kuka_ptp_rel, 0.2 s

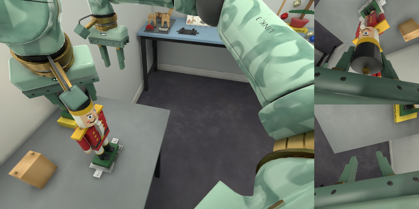R joints 123 28 -109 66 -104 107 -126, 629 -220 228, -1 1 -100, 81 59 0, 44. L joints 139 4 -104 98 130 -85 102, 477 -61 273, 32 -6 -95, 22 98 1, 54. Torso joints 218. Base. Camera 181 -50 502, 54 -43 -72, -62 -78 0

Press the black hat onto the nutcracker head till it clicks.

L: PTP_REL {A1 -0.21, A2 0.05, A3 -0.14, A4 0.16, A5 -0.37, A6 0.20, A7 0.06}
L: GRIP(44.0)
